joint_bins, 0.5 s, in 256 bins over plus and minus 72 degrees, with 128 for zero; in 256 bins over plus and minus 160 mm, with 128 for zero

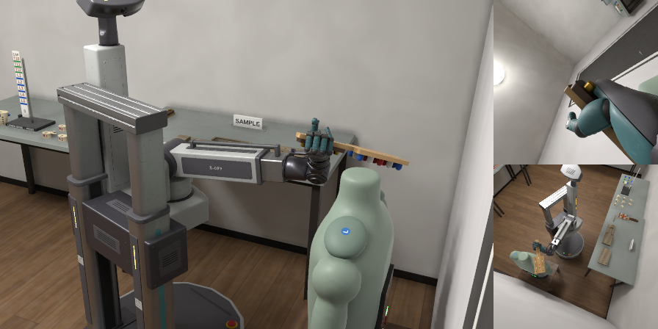R joints 70 96 53 -141 -77 -89, 125 -551 1221, 0 -6 100, -88 -48 -3, 0, tips 20 43 115, 18 32 73, 5 28 75, -5 29 66, -16 32 92. Torso joints 465. Base. Camera -989 -1329 1673, 67 62 -40, 69 -73 2

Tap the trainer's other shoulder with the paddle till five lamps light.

138 138 132 144 137 129 0 128 128 128 128 128 128 128 128 128 128 128 128 128 128 128 128 128 128 128
